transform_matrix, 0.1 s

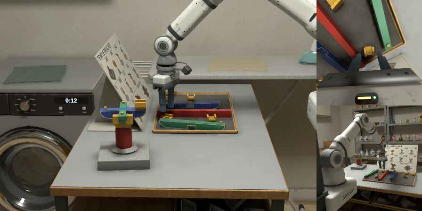R 650 -131 61, 0 0 -100, 45 89 0, 46. Base. Camera 534 1645 648, 8 -95 -31, -100 -8 -2
matrix: -0.892 0.452 0.000 0.650 0.452 0.892 0.001 -0.131 0.000 0.001 -1.000 0.061; gripper: 0.046
base: 0.000 0.000 0.000

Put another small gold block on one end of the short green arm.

matrix: -0.891 0.455 0.002 0.650 0.455 0.891 0.004 -0.130 0.000 0.004 -1.000 0.042
